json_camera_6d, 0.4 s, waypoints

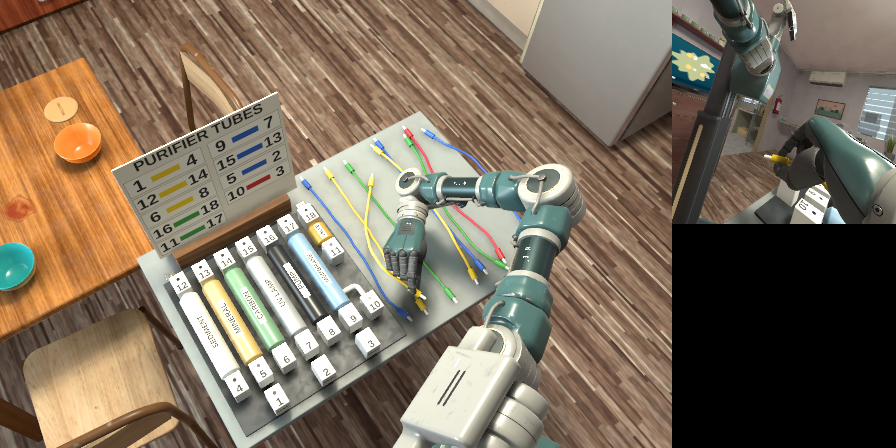R 160 130 1260, 6 99 13, -38 14 -91, 0, tips 15 37 123, 16 58 125, 7 45 63, -10 42 56, -22 42 51. Base. Camera 2092, -1 -50 -87
{"arm": {"position": [0.160, 0.130, 1.260], "rotation": [0.923, -0.009, -0.386, -0.381, 0.143, -0.914], "gripper": 0.000, "thumb": [0.015, 0.037, 0.123], "index": [0.016, 0.058, 0.125], "middle": [0.007, 0.045, 0.063], "ring": [-0.010, 0.042, 0.056], "little": [-0.022, 0.042, 0.051]}, "base": [0.000, 0.000, 0.000]}

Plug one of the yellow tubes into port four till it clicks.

{"arm": {"position": [0.054, 0.131, 1.232], "rotation": [0.981, 0.190, -0.038, -0.029, -0.051, -0.998], "gripper": 0.000, "thumb": [0.018, 0.059, 0.114], "index": [0.020, 0.036, 0.115], "middle": [0.007, 0.045, 0.063], "ring": [-0.011, 0.042, 0.056], "little": [-0.021, 0.041, 0.052]}, "base": [0.000, 0.000, 0.000]}
